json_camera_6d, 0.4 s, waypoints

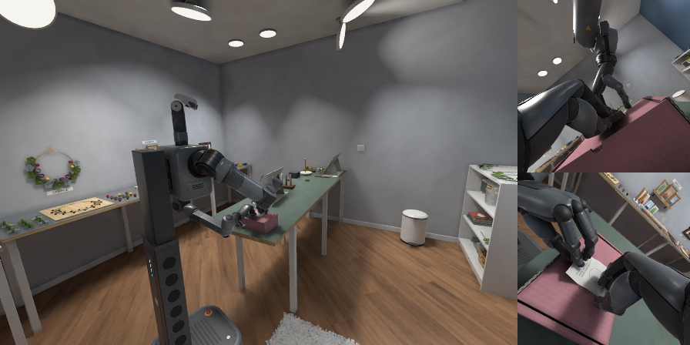R 30 263 1438, 10 98 17, -80 -2 60, 23, tips 16 26 124, 25 64 124, 6 67 124, -14 68 121. L -31 268 1392, 51 40 76, -30 91 -28, 0, tips 17 -37 123, 24 -49 124, 6 -50 122, -12 -46 120. Base. Camera 649, -4 -98 -20
{"right": {"position": [0.030, 0.263, 1.438], "rotation": [-0.592, 0.200, -0.781, -0.800, -0.023, 0.600], "gripper": 0.023, "thumb": [0.016, 0.026, 0.124], "index": [0.025, 0.064, 0.124], "middle": [0.006, 0.067, 0.124], "ring": [-0.014, 0.068, 0.121]}, "left": {"position": [-0.031, 0.268, 1.392], "rotation": [0.807, 0.091, -0.583, -0.304, 0.911, -0.279], "gripper": 0.000, "thumb": [0.017, -0.037, 0.123], "index": [0.024, -0.049, 0.124], "middle": [0.006, -0.050, 0.122], "ring": [-0.012, -0.046, 0.120]}, "base": [0.000, 0.000, 0.000]}

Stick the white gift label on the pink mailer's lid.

{"right": {"position": [0.031, 0.268, 1.439], "rotation": [-0.592, 0.198, -0.781, -0.799, -0.017, 0.601], "gripper": 0.028, "thumb": [0.016, 0.026, 0.124], "index": [0.026, 0.073, 0.125], "middle": [0.006, 0.069, 0.125], "ring": [-0.014, 0.067, 0.121]}, "left": {"position": [-0.028, 0.262, 1.393], "rotation": [0.807, 0.089, -0.584, -0.304, 0.911, -0.280], "gripper": 0.001, "thumb": [0.017, -0.034, 0.123], "index": [0.024, -0.051, 0.125], "middle": [0.006, -0.053, 0.123], "ring": [-0.012, -0.049, 0.120]}, "base": [0.000, 0.000, 0.001]}
